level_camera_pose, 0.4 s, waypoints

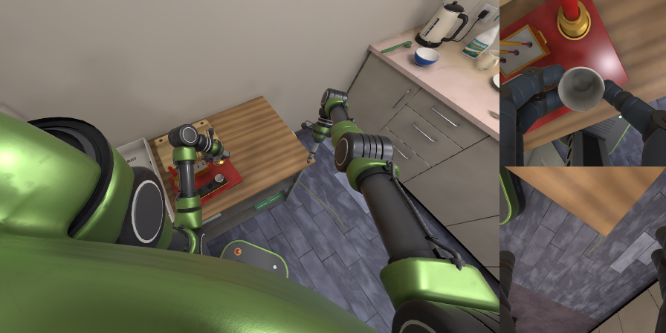R 296 741 496, 0 100 0, 35 0 94, 126, tips 0 -75 146, 12 74 147, -12 74 147. L -145 716 423, 0 97 23, 100 0 -1, 30, tips 0 24 145, 12 -24 146, -12 -23 146. Base. Camera 911, 0 88 47, 100 0 0
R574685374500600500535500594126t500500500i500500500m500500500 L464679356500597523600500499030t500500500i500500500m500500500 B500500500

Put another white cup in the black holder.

L453698339503598522599500485015t500492498i500506499m500506499
